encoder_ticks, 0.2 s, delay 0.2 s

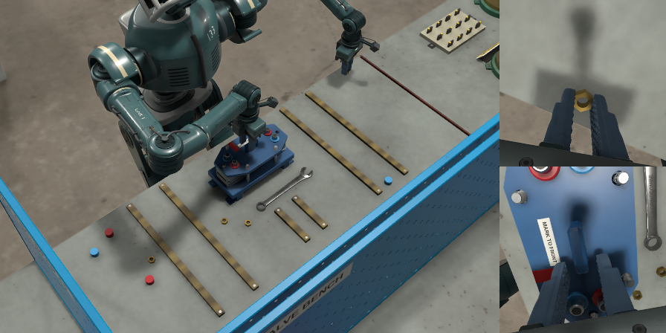R joints 92 10 -96 113 -91 85 10, 311 31 972, 0 0 -100, 100 5 0, 28. L joints 92 115 -116 105 82 -66 6, 205 576 859, 0 0 -100, 23 -97 0, 17. Torso joints 427. Base. Camera 1197 -698 2364, -47 39 -80, 64 77 0
3091,2165,961,3336,1017,3010,2161,28,3090,3354,726,3244,2983,1296,2111,17,427,0,0,2048

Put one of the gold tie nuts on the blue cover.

3109,2296,975,3391,1036,3022,1896,31,3104,3339,780,3440,2945,1197,2423,0,427,0,0,2048
